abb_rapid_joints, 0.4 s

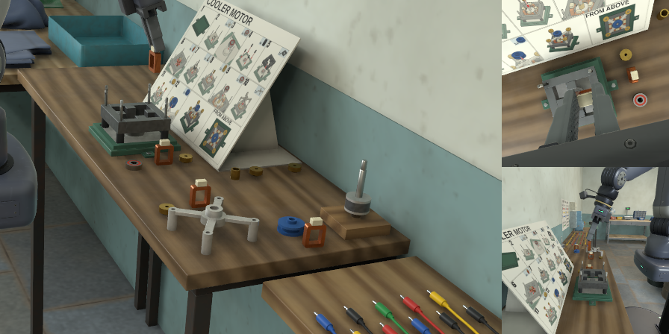R joints -32 20 97 -15 48 40, 461 203 1039, 34 -1 -94, 0 -100 1, 17. Torso joints 518. Camera -128 -1303 1442, 45 81 -37, 89 -44 10
MoveAbsJ [-32.2,19.8,96.6,-14.8,47.6,40.4], vmax, fine, tool0;
g_MoveTo 17.0;
Set_torso [518.0];

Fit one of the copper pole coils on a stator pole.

MoveAbsJ [-37.2,28.5,97.2,-18.5,39.7,49.4], vmax, fine, tool0;
g_MoveTo 0.0;
